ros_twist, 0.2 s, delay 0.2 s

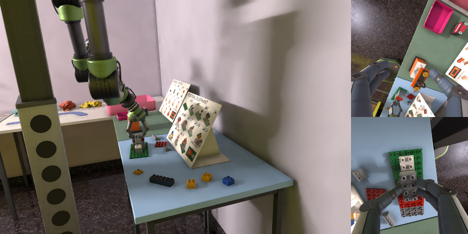R 294 97 84, -5 2 -100, -92 39 5, 25, tips 0 -22 144, 12 21 147, -12 21 146. L 325 613 363, 0 0 -100, 100 8 0, 84, tips 0 51 146, 12 -50 147, -12 -50 147. Base. Camera -111 -1032 492, 47 84 -26, 86 -50 -6

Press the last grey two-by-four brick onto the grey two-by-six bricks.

right_twist: {linear: {x: -0.002, y: -0.004, z: -0.014}, angular: {x: 0.00, y: 0.00, z: 0.00}}
right_gripper: {position: 0.011}
right_thumb: {thumb_x: 0.000, thumb_y: 0.000, thumb_z: 0.000}
right_index: {index_x: 0.000, index_y: 0.000, index_z: 0.000}
right_middle: {middle_x: 0.000, middle_y: 0.000, middle_z: 0.000}
left_twist: {linear: {x: 0.000, y: 0.000, z: 0.000}, angular: {x: 0.00, y: 0.00, z: 0.00}}
left_gripper: {position: 0.084}
left_thumb: {thumb_x: 0.000, thumb_y: 0.000, thumb_z: 0.000}
left_index: {index_x: 0.000, index_y: 0.000, index_z: 0.000}
left_middle: {middle_x: 0.000, middle_y: 0.000, middle_z: 0.000}
cmd_vel: {linear: {x: 0.000, y: 0.000}, angular: {z: 0.00}}
